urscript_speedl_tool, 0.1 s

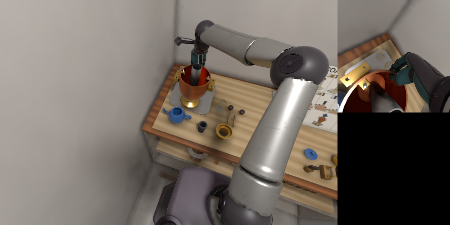R 133 577 604, 5 95 -30, 1 30 95, 0, tips 16 38 124, 22 54 125, 4 52 124, -12 44 119, -28 51 110. Base. Camera 764, 0 86 51, 100 0 0

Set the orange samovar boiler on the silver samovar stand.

speedl(in_tool([0.000, 0.000, 0.000, 0.00, 0.00, 0.00]), a=5)
rq_move(232)
set_thumb([-0.003, -0.051, 0.003])
set_index([0.001, 0.050, 0.002])
set_middle([0.000, 0.037, 0.001])
set_ring([-0.005, 0.066, 0.006])
set_little([0.000, 0.056, 0.000])
set_base([0.000, 0.000, 0.00])
